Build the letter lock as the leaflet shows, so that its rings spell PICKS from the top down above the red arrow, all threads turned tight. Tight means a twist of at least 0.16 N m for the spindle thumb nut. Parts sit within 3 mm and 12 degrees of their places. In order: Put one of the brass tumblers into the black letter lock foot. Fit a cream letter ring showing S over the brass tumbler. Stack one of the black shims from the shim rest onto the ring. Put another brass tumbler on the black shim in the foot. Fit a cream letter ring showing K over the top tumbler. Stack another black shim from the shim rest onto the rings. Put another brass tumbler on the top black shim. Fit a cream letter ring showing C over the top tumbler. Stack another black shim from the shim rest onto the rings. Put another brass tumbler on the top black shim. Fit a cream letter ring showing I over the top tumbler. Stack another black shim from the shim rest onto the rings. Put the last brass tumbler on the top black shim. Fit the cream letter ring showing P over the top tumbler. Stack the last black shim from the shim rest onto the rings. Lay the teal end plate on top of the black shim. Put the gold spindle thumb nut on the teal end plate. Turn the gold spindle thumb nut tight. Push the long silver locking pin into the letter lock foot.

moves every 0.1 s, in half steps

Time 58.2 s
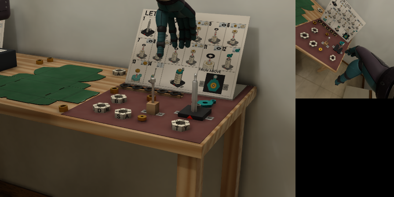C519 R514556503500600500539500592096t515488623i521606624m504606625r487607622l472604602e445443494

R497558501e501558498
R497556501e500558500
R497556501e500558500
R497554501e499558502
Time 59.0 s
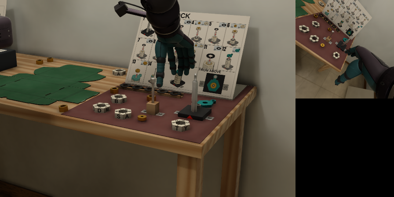C519 R514574503500600500539500592096t515488623i521606624m504606625r487607622l472604602e445461494

R498558499e500560500
R497558501e500560500
R497560501e502560501
R497558501e500558500
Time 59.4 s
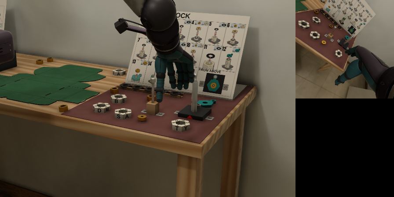C519 R514583503500600500539500592096t515488623i521606624m504606625r487607622l472604602e445470494

R497556501e500558500
R497554501e500558500
R498556499e500558500
R498556499e500558500
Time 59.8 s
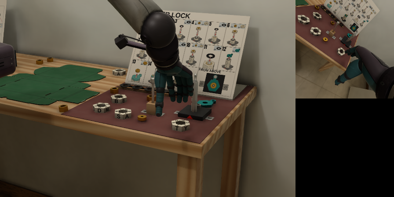C519 R514592503500600500539500592096t515488623i521606624m504606625r487607622l472604602e445479494

R500552500e500556500
R499546502e497552501
R499534502e497542503
R497522501e497530503
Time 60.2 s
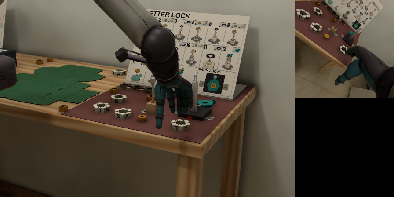C519 R514599503500600500539500592096t515488623i521606624m504606625r487607622l472604602e445487495

hold
hold
hold
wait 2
Ri499500500m500495500r500499500
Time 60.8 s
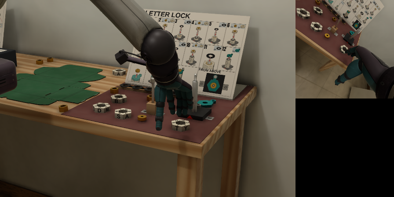C519 R514600503500600500539500592096t515488623i521606624m504606625r487607622l472604602e444489495

Ri497500500m500471496r500482501l500495503
Ri495500500m501447477r501452490l503467506
Rm502448460r502438461l507440489
Ri497500500m502470456r502458450l507444460
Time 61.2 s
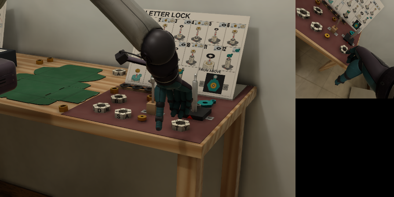C519 R514600503500600500539500592076t515488623i517604624m505553602r488556608l476567607e444489495

Rr501484463l502472455
Rm500499489r501498482l500497472
Rm500500497
Rt500504501i500493501r500500495l501500496
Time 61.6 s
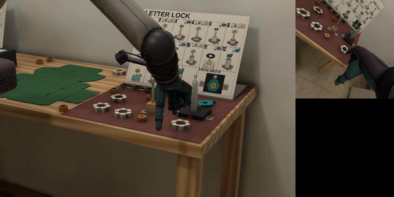C519 R514600503500600500539500592072t515488623i515605624m506544575r490540569l478540562e445489495

R492490510t500512501i500484500
R484482522500498500500t500514501i500485497
R469474546501496503500t500512498i500487489
R454474571501494503500t500510493i501488484
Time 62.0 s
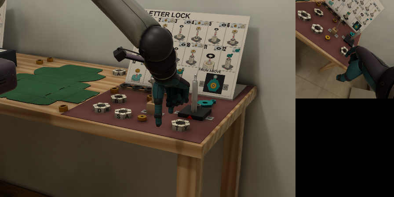C519 R512598506500600500539500592048t515502624i515586620m506544575r490540566l479539560e443487496

R439476595502492505500t500512484i501489487
R426480614502490505500t500510485i501490494
R418486624502490507500t501511489i500497498
R414490629502488507500t500504498i500498499
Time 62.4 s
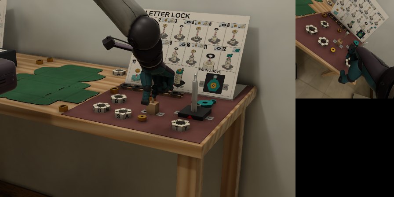C519 R502595522497600501534500594027t516517608i516573608m506544575r490540566l479539560e438480502

R414492629502488507500t500508498i501491497m500500498r500501498l500500498
R414494629502488507500t500504499i500498500m500499500r500501500l500500499
R414496629502488507500t501507498i501494499m500500499r500500499l500500499
R414498629502490507500t501499500i500503502m500500501r500500501l500500501
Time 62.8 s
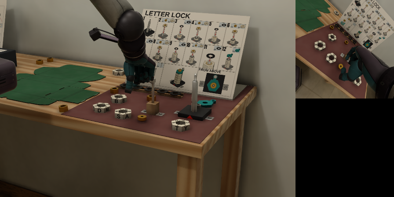C519 R489594542493600502528500596017t516524606i517568607m506543574r490540565l478539559e434474509

R414500629502490507500t500499500
R414502629504490508500i499503501
R414502629504488508500
R414502631502488507500
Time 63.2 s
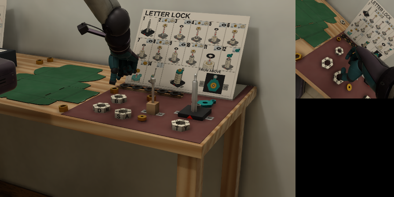C519 R476594563489599502523500597019t516523606i517571608m506544574r490540566l478539560e431472516

R414502631502488507500
R414504629502488507500
R414504629502490507500e504502556
R414506629502490507500e506506561
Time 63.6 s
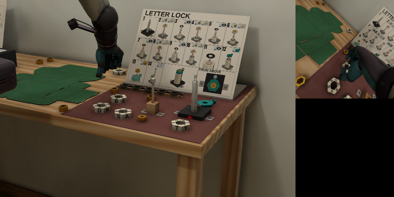C519 R463595584485599502516500599019t516523606i517571608m506544574r490540566l478539560e432471524

R414506629502490507500
R414506629502488507500
R415506627502488507500
R414506629502488507500
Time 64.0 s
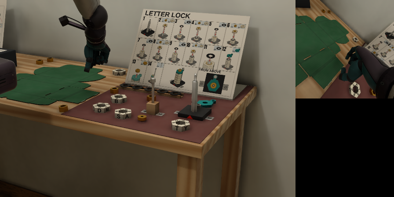C519 R450596604481598502510500599019t516523606i517571608m506544574r490540566l478539560e433473534

R414506629502490507500
R414508629502490507500
R414508629502490507500
R415508627500488506500
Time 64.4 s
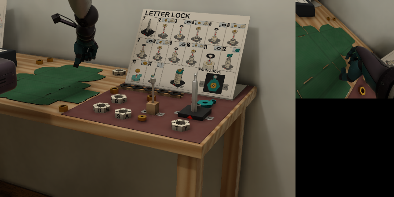C519 R437598625477597501505500600019t516523606i517571608m506544574r490540566l478539560e433477547

R415508627501488504500
R415510627501490504500
R415510627502490507500e462536603
R414510629502490507500e455540605
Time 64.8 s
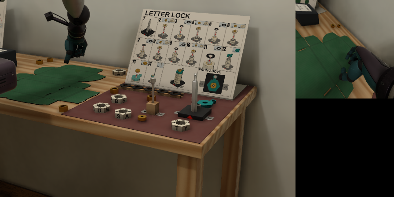C519 R424599645474597499498501600019t516523606i517571608m506544574r490540566l478539560e429482563

R416510630502490507500
R414512629500488506500
R415514627500488506500
R415514627500488506500
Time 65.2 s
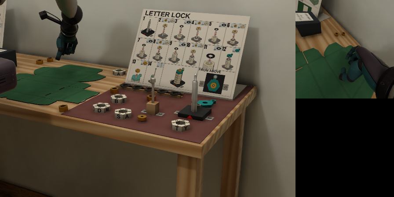C519 R411601666470595497492501600019t516523606i517571608m506544574r490540566l478539560e421489580

R417516628500490506500
R417516628500490506500
R417518628500490506500
R418518626502490507500
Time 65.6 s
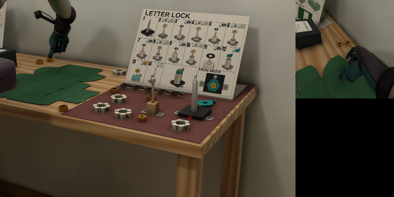C519 R398604687467594494486501599019t516523606i517571608m506544574r490540566l478539560e411501594

R421520616502490507500
R429522604501492504500
R444522582501494504500
R457522561501496503500
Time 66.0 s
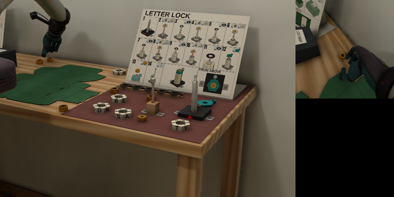C519 R386608704464593492481501598019t516523606i517571608m506544574r490540566l478539560e402518604

R475516536
R488508517502498501500
hold
hold
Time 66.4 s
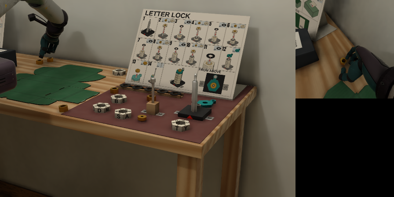C519 R383610709464593492480500598019t516523606i517571608m506544574r490540566l478539560e400526607

hold
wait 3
R501496496
R504496495
hold
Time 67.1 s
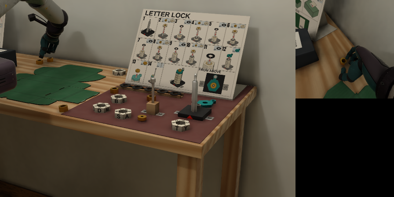C519 R383610709464593492480500598019t516523606i517571608m506544574r490540566l478539560e400526607

hold
R501496496
hold
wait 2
R501498498500506500500
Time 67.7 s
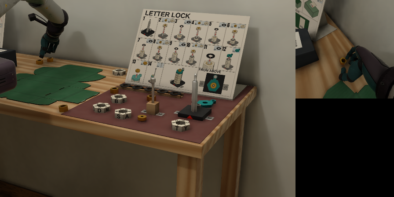C519 R383610709464593492480500598019t516523606i517571608m506544574r490540566l478539560e400525607

R499498497500512500500
R499498497500520500500
R497496497500528500500
R496496499500536500500
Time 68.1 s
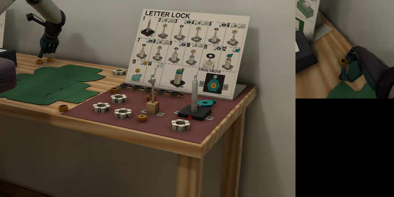C519 R383610709463593496491500600019t516523606i517571608m506544574r490540566l478539560e399522606

R496496499500540500500
R496496501500544500500
R494496500502546501500
R496498499502548501500
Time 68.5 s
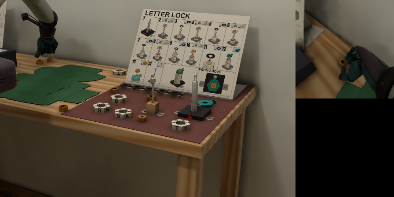C519 R382609710463593505514500599019t516523606i517571608m506544574r490540566l478539560e393516605

R494498498500546500500
R494498498500546500500
R494496500500546500500
R496496501501548498500
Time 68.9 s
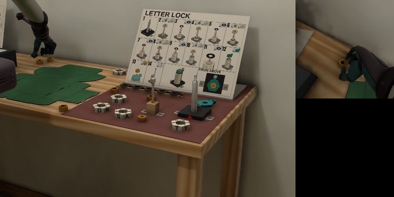C519 R381610710465593514539501592019t516523606i517571608m506544574r490540566l478539560e382512605

R496496501501546498500
R494494500501544498500
R494494500503540499500
R496494499502532501500
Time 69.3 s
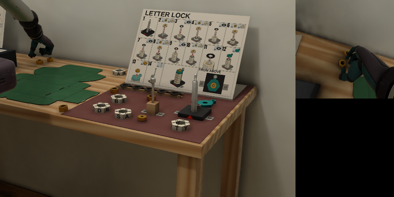C519 R380609711470593522559500581019t516523606i517571608m506544574r490540566l478539560e365514604

R496494499502524501500
Re453526494
R501496498500508500500
hold
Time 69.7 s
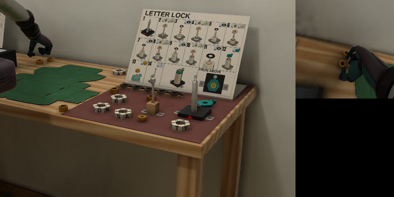C519 R380609711471593525566500575019t516523606i517571608m506544574r490540566l478539560e356518603

R501498498
hold
hold
R503512510
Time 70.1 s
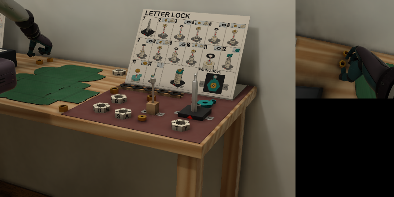C519 R380609711472593524566500575019t516523606i517571608m506544574r490540566l478539560e355518602

R506526519
R506536519
R504536512
R501528503
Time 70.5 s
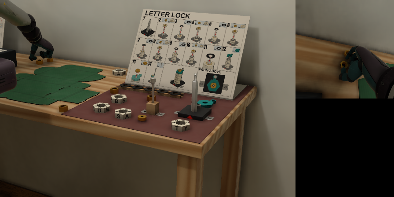C519 R381615714472593524566500575019t516523606i517571608m506544574r490540566l478539560e356524604

R501518498
hold
hold
hold
Rt501504500i501495500
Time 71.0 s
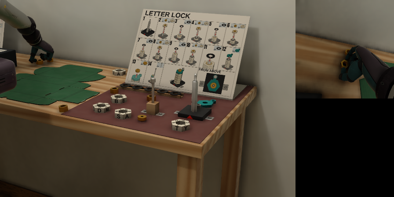C519 R381616714472593524566500575019t516523606i517571608m506544574r490540566l478539560e357526605

hold
Rt501504500i501495500
Ri500496500
Rt500502500
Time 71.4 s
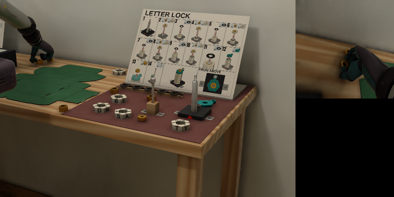C519 R381616714472593524566500575013t517527606i518565608m506544574r490540566l478539560e357526605

Rt500502499i501496498m500500499l501500499
Rt501511495i503488493m500500497r500500497l501500498
Rt502519491i504481489l501500497
Rt501517492i503482490m500500497r500500497
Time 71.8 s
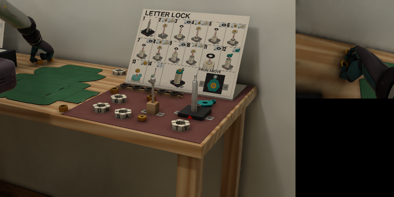C519 R381616714472593524566500575012t518527606i518565608m506544572r490540564l479539558e357526605

Rt501518492m500500497r500500497l501500497
Rt500514494i503485493m500500497r500500497
Rt500509496i502489496m500500497r500500497l500500498
Rt499506497i501492497m500500497r500501497l500500498
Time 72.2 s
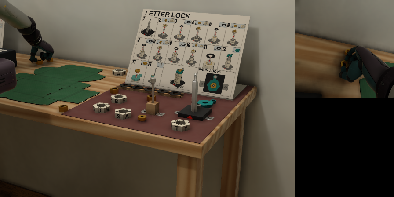C519 R381616714472593524566500575012t518527607i518565608m506544568r490540560l479539555e357526605

Rm500500497l500501498
Ri501493497m500500497r500501497l500501498
R503498497t500505498m500500497l500501498
R504492495m500501498r500501498
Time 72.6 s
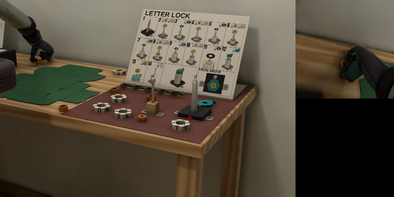C519 R381616714472593524566500575012t518527607i518565608m506544564r490541557l478540552e357526605

R510484491t500506497i501492496l500501499
R523472476m500501499r500501499
R542462458501498498500r499502499
R566454434l500501500
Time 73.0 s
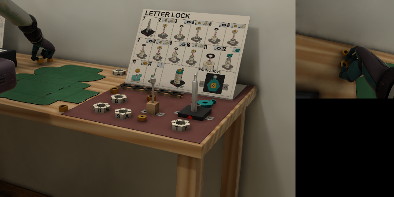C519 R383613712472593524566500575013t518527607i517565608m506545563r490542556l478541551e358521604

R584452413500496500500
R597452398
R602456392499494502500
R602458390500494500500t499506497i501493497
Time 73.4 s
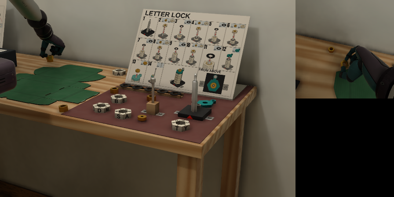C519 R398607698471593524565500576013t518527607i517565608m506545563r489543556l478542551e377501599

R602460390500492500500i501492496
R602460392t500507496i502491496
R602462392500492500500t500508496
R602464390t500509496i502490496
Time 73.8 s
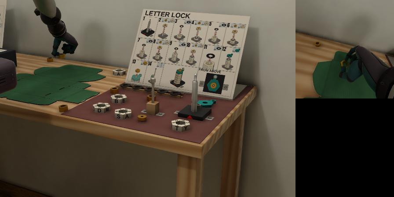C519 R414601681471593523562500578013t517527607i518565609m506545563r489543556l478542551e404488587

R605466388500494500500i501490495
R607468389500494500500
R609470390t500508496
R609472388499494502500
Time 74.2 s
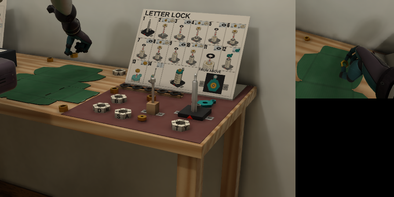C519 R430596663471593522560500580013t517527607i517565609m506545563r489543556l478542551e424483570

R609472388
R607472387500494500500
R609472388
R607474387500496500500
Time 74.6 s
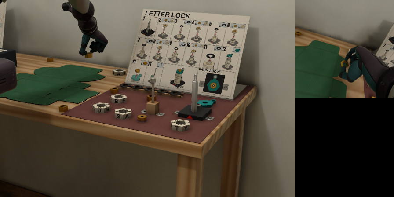C519 R447592646470593521558500582013t517527607i517565609m506545563r489543556l478542551e437481551

R609474390499496502500
R607476389499494502500
R607476389
R607478387502494501500
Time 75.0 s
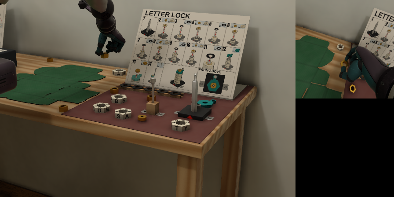C519 R464588629469593520556500583013t517527607i517565609m506545563r489543556l478542551e444482532

R607478387
R607478387500496500500
R607478389500496500500
R605480388500494500500
